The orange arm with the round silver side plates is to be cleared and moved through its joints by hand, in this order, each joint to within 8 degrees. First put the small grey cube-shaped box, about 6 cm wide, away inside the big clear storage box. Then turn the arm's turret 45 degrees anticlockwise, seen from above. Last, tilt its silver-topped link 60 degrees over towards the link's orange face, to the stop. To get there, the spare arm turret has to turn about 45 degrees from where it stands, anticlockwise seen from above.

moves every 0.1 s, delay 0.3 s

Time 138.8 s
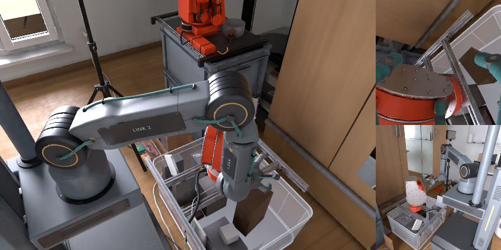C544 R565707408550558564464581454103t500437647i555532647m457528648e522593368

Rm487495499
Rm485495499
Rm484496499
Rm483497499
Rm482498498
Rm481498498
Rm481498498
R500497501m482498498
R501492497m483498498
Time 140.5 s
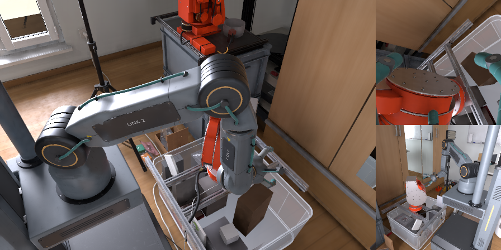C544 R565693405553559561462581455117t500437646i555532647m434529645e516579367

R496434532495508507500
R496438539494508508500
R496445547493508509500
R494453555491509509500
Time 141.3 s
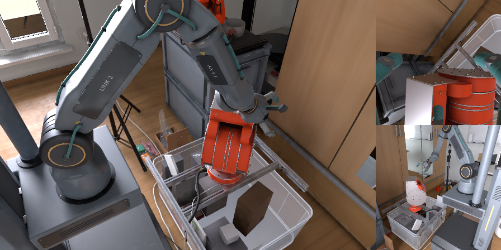C544 R563653427552573544443568455111t500437646i555532647m445531647e486544386

R495495548493511495500
R497498545495510492500
R496500552496510489500
R494503561497511486500
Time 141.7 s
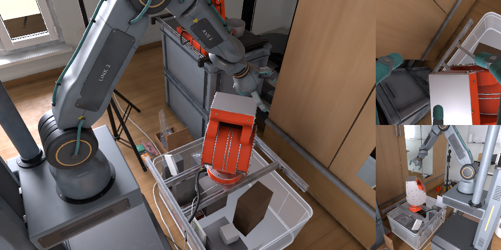C544 R561646447556579526434561456111t500437646i555532647m445531647e478543400

R493504568499511484500
R493507571502510483500
R493515568503508485500
R493525563503506487500
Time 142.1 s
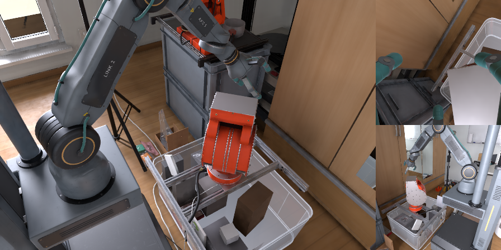C544 R560647463566574515436566460111t500437646i555532647m445531647e476548414

R494541548502505491500
R495553532
R496557515
R497553504500501499500
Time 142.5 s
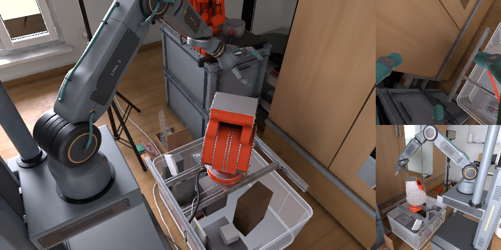C544 R558651486579561508444576468111t500437646i555532647m445531647e473562432

R498541499
R499530497500500500500
R500516498
R500507498
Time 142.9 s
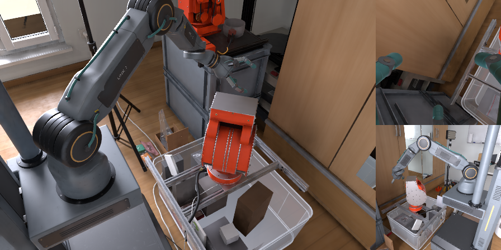C544 R557666494582558506447579470111t500437646i555532647m445531647e475577442

hold
hold
hold
R500499499
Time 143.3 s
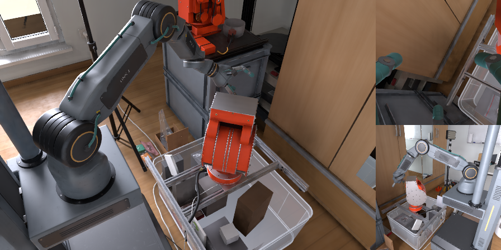C544 R557676494582557506447579470111t500437646i555532647m445531647e476583444

R500499498
hold
R500498498
hold
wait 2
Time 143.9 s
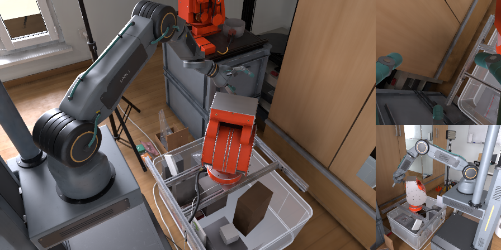C544 R557676494582557506447579470111t500437646i555532647m445531647e477583444

R498498494
R497497489501500500500
R496492484502502500500
R495486481504503501500
R494480475506505501500
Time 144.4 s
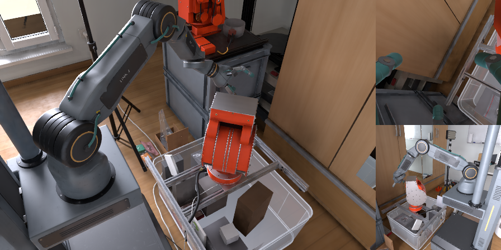C544 R557676493582557506447579470111t500437646i555532647m445531647e477582444

R492476467508506502500
R491474460509507502500i507503498
R490475457510508502500i508504498
R489477454510509502500i510505497
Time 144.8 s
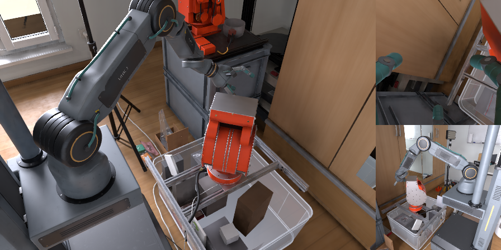C544 R555672487581558506445580476107t500437646i549529648m445531647e476577442

R488479454510509502500i511505497
R488481452510509502500i511504497
R488485451510509502500i510504497
R488488451510509502500i511505497
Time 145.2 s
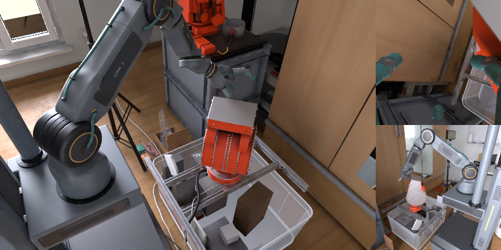C544 R553665476581558506443581488107t500437647i550530648m445531647e475565434

R488492450510509502500
R488496450510509502500i514507496
R488500450511510502500i514508496
R489504454511510503500i515509496
